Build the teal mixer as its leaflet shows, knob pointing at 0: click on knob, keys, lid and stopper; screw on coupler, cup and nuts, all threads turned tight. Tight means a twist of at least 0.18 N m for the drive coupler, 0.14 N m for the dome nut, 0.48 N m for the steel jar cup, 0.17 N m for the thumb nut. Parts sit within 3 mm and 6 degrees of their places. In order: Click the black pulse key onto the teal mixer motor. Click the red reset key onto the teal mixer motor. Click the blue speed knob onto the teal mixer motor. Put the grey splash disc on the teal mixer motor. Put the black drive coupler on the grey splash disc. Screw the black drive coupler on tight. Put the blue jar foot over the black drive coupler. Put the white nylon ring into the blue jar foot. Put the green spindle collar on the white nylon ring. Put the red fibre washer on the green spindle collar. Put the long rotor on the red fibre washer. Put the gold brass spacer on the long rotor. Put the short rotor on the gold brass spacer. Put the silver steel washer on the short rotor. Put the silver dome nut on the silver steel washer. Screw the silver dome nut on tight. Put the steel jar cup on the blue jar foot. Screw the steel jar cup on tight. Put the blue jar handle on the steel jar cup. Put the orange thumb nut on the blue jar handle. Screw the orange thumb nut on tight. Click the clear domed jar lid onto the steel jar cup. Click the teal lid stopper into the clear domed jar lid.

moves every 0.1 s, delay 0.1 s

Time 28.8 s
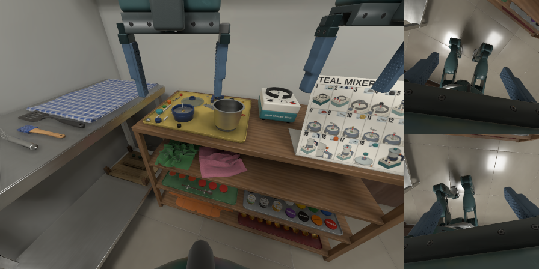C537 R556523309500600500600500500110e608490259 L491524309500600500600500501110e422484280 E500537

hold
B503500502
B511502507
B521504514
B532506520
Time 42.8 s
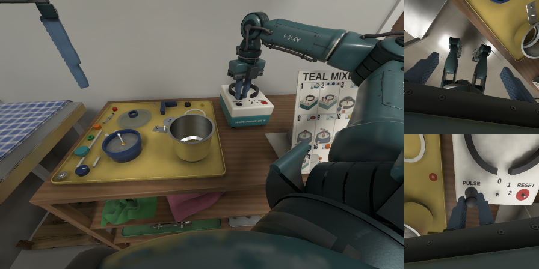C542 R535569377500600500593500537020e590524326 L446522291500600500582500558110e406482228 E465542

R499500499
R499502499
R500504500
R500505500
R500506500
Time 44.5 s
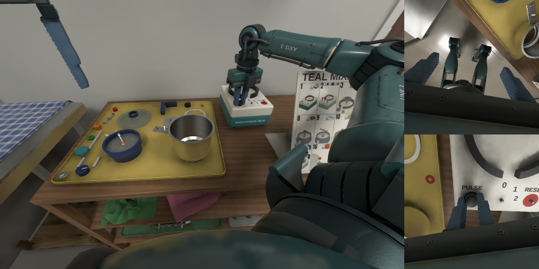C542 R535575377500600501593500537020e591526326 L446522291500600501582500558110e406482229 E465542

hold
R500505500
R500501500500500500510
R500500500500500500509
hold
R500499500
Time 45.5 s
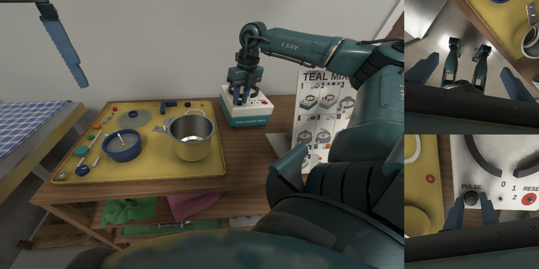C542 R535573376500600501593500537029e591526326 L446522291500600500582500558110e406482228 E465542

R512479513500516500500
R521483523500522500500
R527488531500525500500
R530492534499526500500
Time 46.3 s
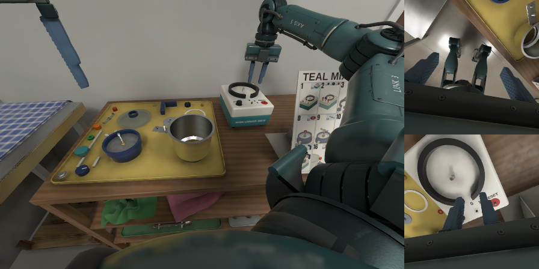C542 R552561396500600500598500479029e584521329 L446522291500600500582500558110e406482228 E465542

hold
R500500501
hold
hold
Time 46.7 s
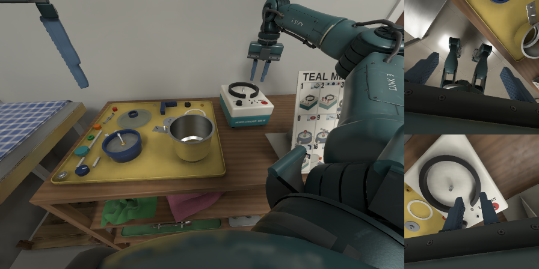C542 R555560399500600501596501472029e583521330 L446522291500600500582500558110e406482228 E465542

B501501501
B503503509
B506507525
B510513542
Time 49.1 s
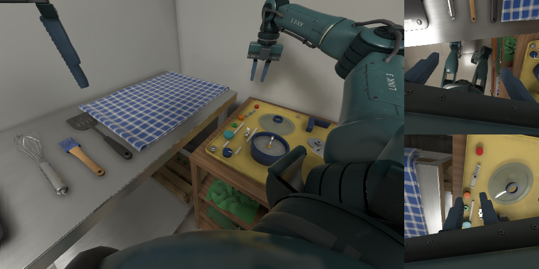C542 R555560399500600500596500472029e583521330 L446522291500600500582499558110e407482228 E465542

hold
hold
hold
hold
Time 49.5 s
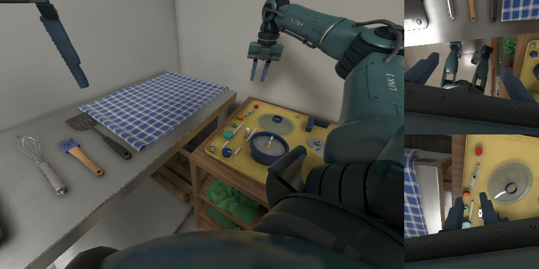C542 R555561399500600500596500472029e583521330 L446522291500600500582500558110e407482228 E465542

R505506505500503500500
R510513511500506500500
R515521517500510500500
R519527521500512500500
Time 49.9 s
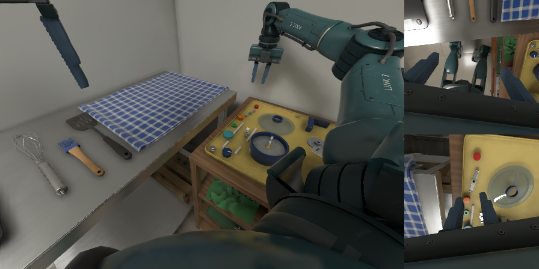C542 R558564402500600500594500466029e582522331 L446522291500600500582500558110e407482228 E465542

R519532521499513500500
R517535519499514500500
R512536514500513500500
R507533508501511500500
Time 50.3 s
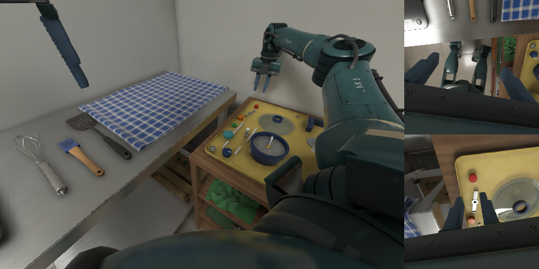C542 R566581411500600499584500446029e574528336 L446522291500600500582500558110e407482228 E465542

R504526503501507500500
R502518501500503500500
R500509500
R499503500
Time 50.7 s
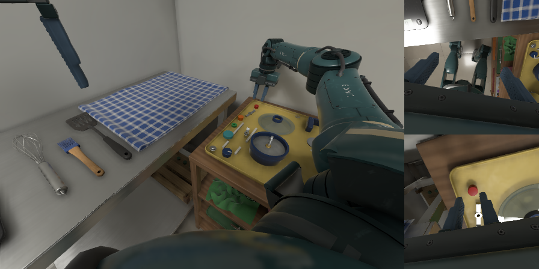C542 R567589412500600500580500440029e573532337 L446522291500600500582500558110e406482228 E465542

hold
hold
R501513499
R502526498501500499500
R502528499
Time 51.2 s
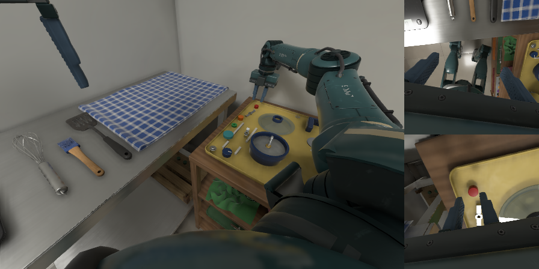C542 R567592412500600500580500441029e574533337 L446522291500600500582500558110e407482228 E465542

R501520500
R500510500
R500503500
hold
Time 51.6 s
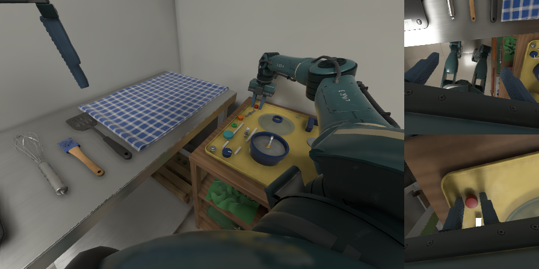C542 R568600412501600501580500441029e575536337 L446522291500600501582500558110e407482228 E465542

hold
R500500500
R500498500500500500482
hold
R500498500
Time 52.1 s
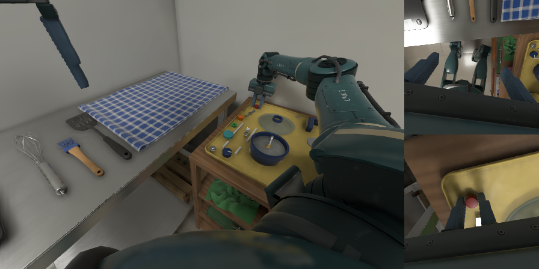C542 R568600411501600500580500441020e575536337 L446522291500600500582500558110e406482228 E465542

hold
hold
hold
R500488500
R500477498
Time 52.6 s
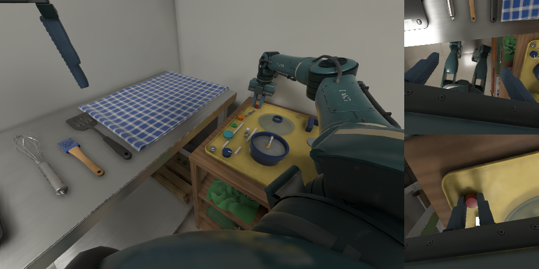C542 R568599411501600501580500441020e575536337 L446522291500600500582500558110e406482228 E465542

R500473491
R500475483499501500500e521486487
R501481470
R500488460500501500500
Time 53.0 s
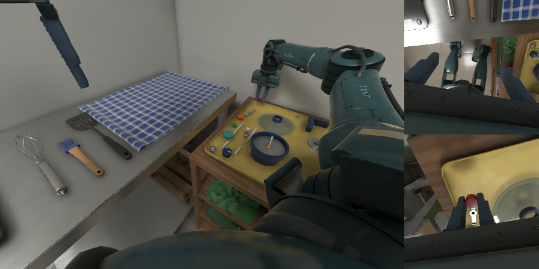C542 R568587404501600500580500440020e585530330 L446522291500600500582500558110e407482228 E465542

R501493462
R500496470
R500499484
R500500495
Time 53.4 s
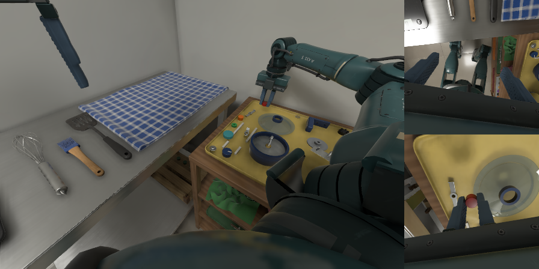C542 R568585391501600501579500439020e597534322 L446522291500600500582500558110e406482228 E465542

R500500500
hold
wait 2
R500498500 L500498500
R500493500e500493500 L500493500e500493500
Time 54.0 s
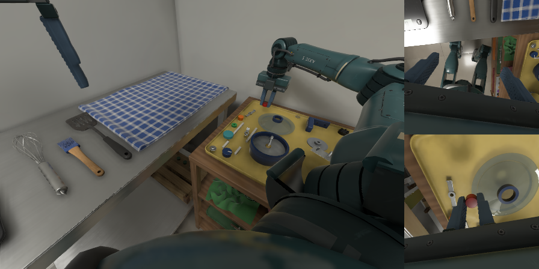C542 R568585391501600500579500439020e597534321 L446522291500600500582500558110e407482228 E465542

R500486500e500484500 L500486500e500485500
R500480500e500480500 L500480500e500480500
R500475500e500479500 L500475500e501479500
R500476500e500479500 L500475500e501479500
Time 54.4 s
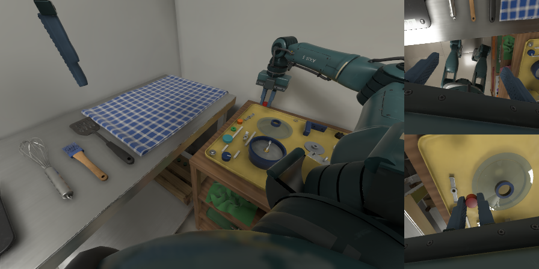C542 R568584391500600500579500439020e597535321 L446521291500600500582500558110e407483228 E465542

R500479500e500480500 L500479500e500480500
R500481500e500480500 L500482500e500480500
R500480500e500480500 L500481500e500480500
R500480500e500480500 L500480500e500480500
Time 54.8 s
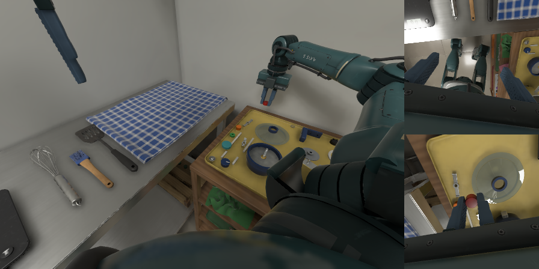C542 R568583391501600500579500439020e597535321 L446520291500600500582500558110e407483228 E465542

R500480500e500480500 L500479500e500480500
R500481500e500480500 L500480500e500480500
R500481500e500480500 L500482500e499481500
R500484500e501481499 L500486500e498481500
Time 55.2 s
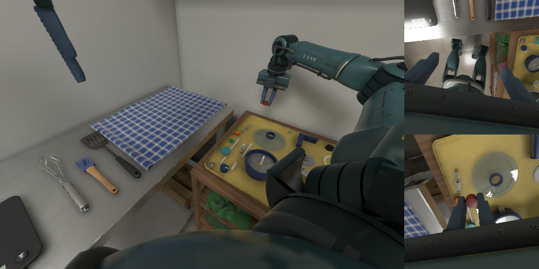C542 R568583391501600500579500439020e597535321 L446520291500600500582500558110e407482228 E465542

R500491500e501486499 L500491500e498486500
hold
hold
hold
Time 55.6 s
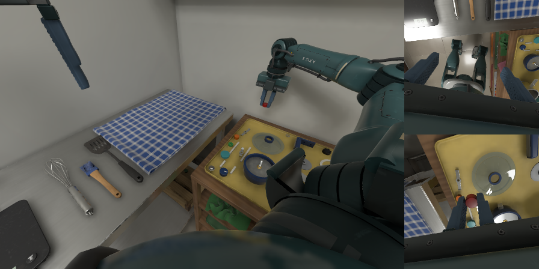C542 R568585391501600500579500439020e597534321 L446522291500600500582500558110e406482228 E465542

hold
hold
L500500500 B499499496
B495497483
B491495467
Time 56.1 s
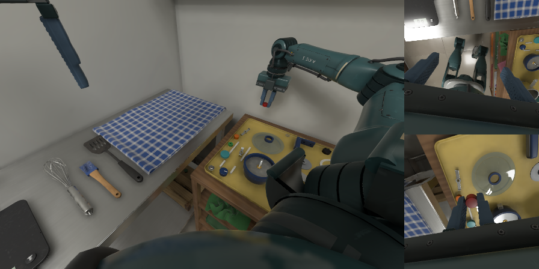C542 R568585391501600500579500439020e597534321 L446522291500600500582500558110e407482228 E465542

B487493452
B483491441
R500500500 B482490436
B482491436
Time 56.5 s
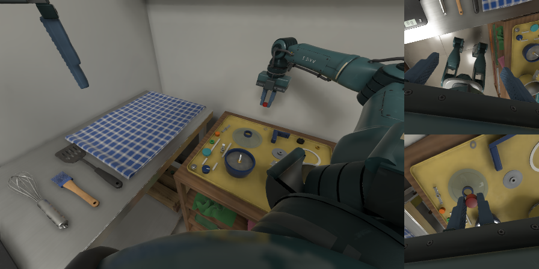C542 R568585391501600500579500439020e598534321 L446522291500600500582500558110e407482228 E465542

B484492442
B487493453
B491495467
B496497483
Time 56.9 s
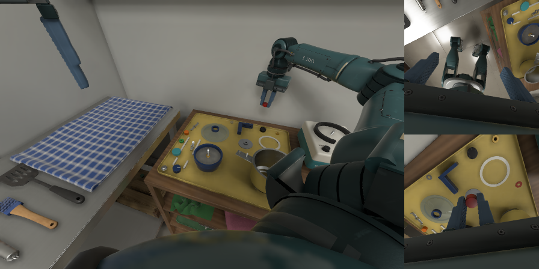C542 R568585391500600500579500439020e598534320 L446522291500600500582500558110e407482229 E465542

B498498490
B497496482
B493492465
B490487450
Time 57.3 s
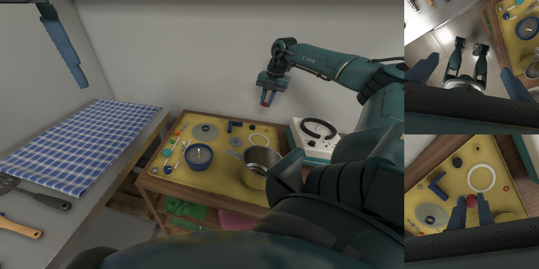C542 R568585391501600500579499439020e598534321 L446522291500600500582499558110e407482228 E465542

B488485440
B487484436
B487485436
B488486442
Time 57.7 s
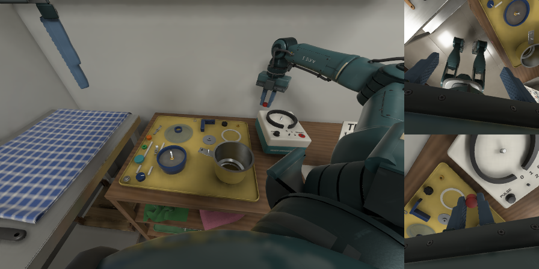C542 R568585391500600500579500439020e597534321 L446522291500600500582500558110e406482228 E465542

B490489453
B493492467
B497497484
hold
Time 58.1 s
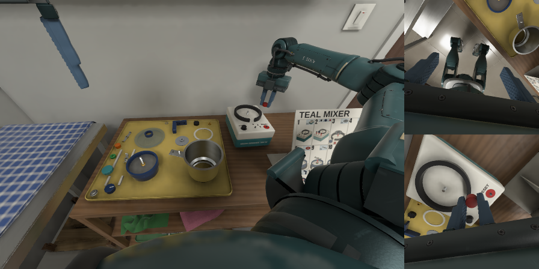C542 R568585391500600500579500439020e597534321 L446522291500600500582500558110e406482228 E465542

hold
hold
hold
hold
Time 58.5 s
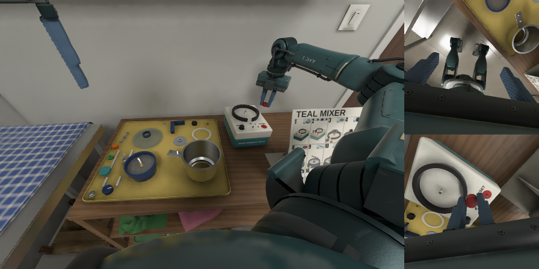C542 R568585391501600500579500439020e597534321 L446522291500600500582500558110e406482228 E465542

hold
R501505489
R502510477500501500500
R502516473
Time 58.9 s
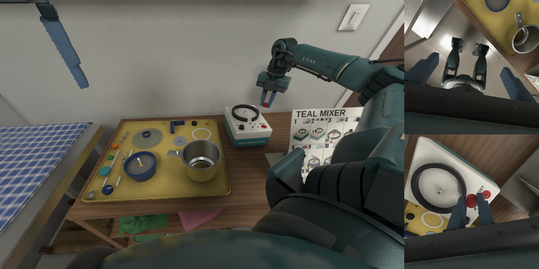C542 R568586389501600500579500439020e599535320 L446522291500600500582500558110e407482228 E465542

R502520476500501500500
R501522484
R500521493
R500513498
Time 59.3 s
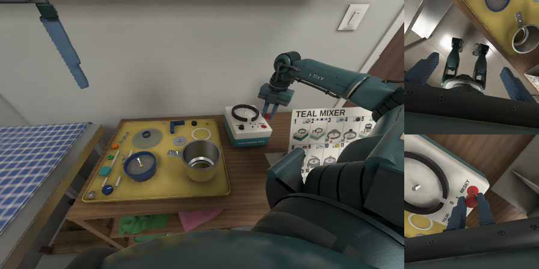C542 R569594379501600501579500438020e605542313 L446522291500600500582500558110e406482228 E465542

hold
hold
hold
R500501500
R499503500
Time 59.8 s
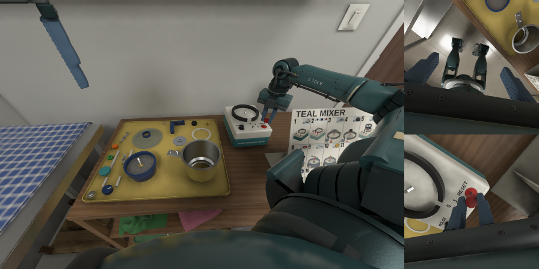C542 R569598379501600500579500438020e605542312 L446522291500600500582500558110e406482228 E465542

R499505500
R499505500
R499505500
R500505500
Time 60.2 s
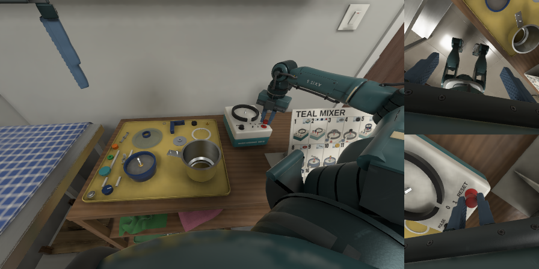C542 R568600378501600500579500438020e605542313 L446522291500600500582500558110e406482228 E465542

R500506500
R500506500
R500505501
R500505501
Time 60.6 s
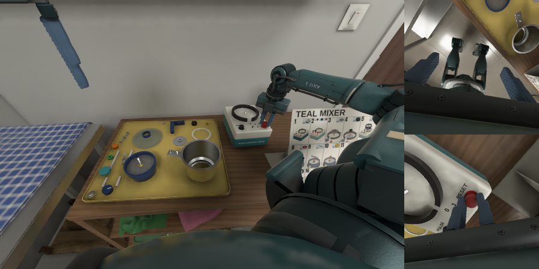C542 R568602378501600500579500438020e605542313 L446522291500600500582500558110e406482228 E465542

R500505500
R500506500
R500506500
R500507500
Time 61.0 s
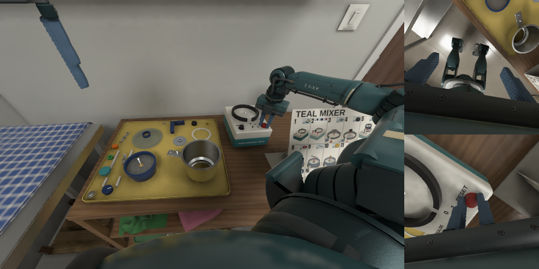C542 R568604379501600501579500438020e605542313 L446522291500600501582500558110e406482228 E465542

R501509500
R501511500
R501513500
R501514500
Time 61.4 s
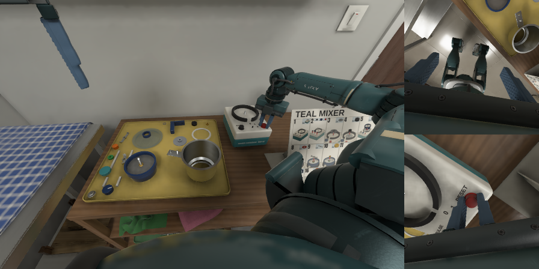C542 R568605379501600501579500438020e605542314 L446522291500600501582499558110e407482229 E465542

R500502502
R500502501
hold
hold
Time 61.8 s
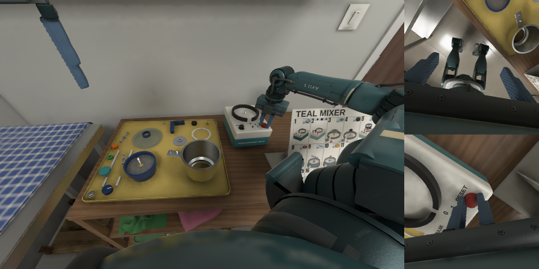C542 R568604379501600500579500438020e605542313 L446522291500600500582500558110e406482228 E465542

hold
hold
R500500500
R500499500500500500510
R500499500500500500509
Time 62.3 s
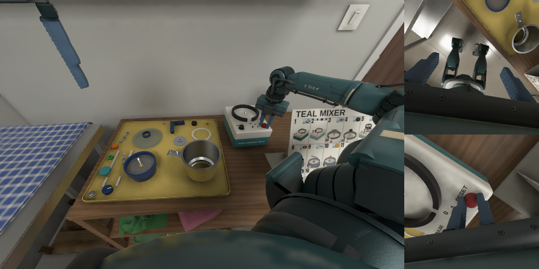C542 R568604378501600500578500438022e605542313 L446522291500600500582500558110e406482228 E465542

hold
hold
R500498500
R500490500
R499479499500501500515
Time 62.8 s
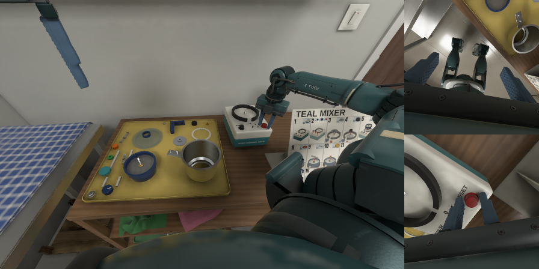C542 R568604378501600500579500438029e605542313 L446522291500600500582500558110e406482228 E465542

R495467497500503499500
R488458495500506500500
R473458489500508500500
R459465483499508500500
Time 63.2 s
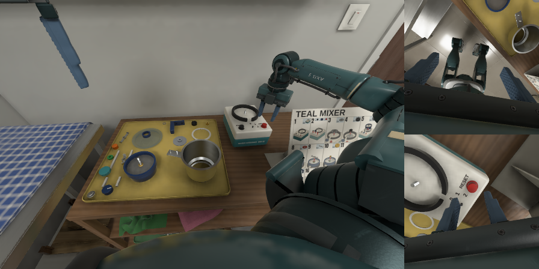C542 R565590377501600501575500434044e605541313 L446522291500600500582500558110e406482228 E465542

R449477480499508500500
R444488478500509500500
R442497477500509500500e481482518
R442503477500509501500e478481519
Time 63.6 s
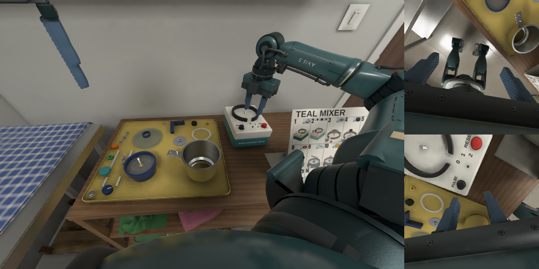C542 R544579369501600501566500425044e600536319 L446522291500600500582500558110e406482228 E465542

R442506477500509501500e472480521
R442509476499509501500
R442510477499509501500
R441510477500509501500
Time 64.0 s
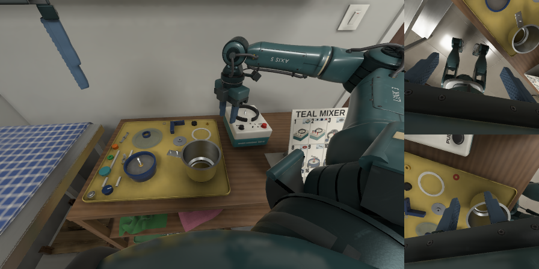C542 R516582357501600500554499416044e583526331 L446522291500600500582500558110e406482228 E465542

R441510476500509501500e452484520
R441510476499509501500e449485517
R442510477499509501500e445489514
R442511478500509501500
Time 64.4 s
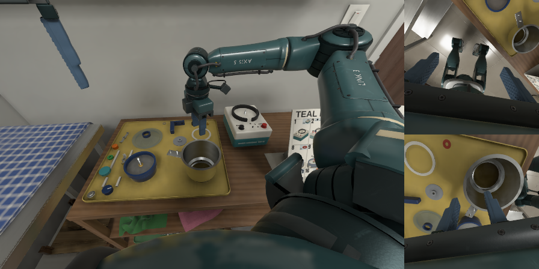C542 R490586346502600500542499409044e560519339 L446522291500600500582500558110e406482228 E465542

R441510478500509501500
R441509477500509501500
R442510477500509501500
R441510477500508501500e441503493
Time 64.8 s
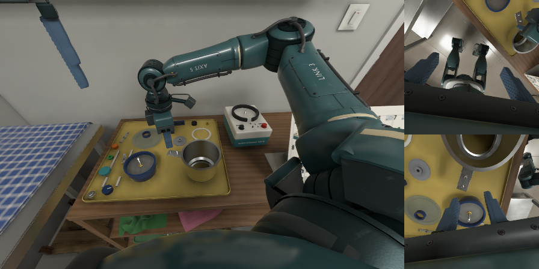C542 R464590336501600500529500404044e534519340 L446522291500600500582500558110e406482228 E465542

R442510477500508501500e440505488
R442511477500509501500e441507483
R442514478500509501500
R444518479500509501500
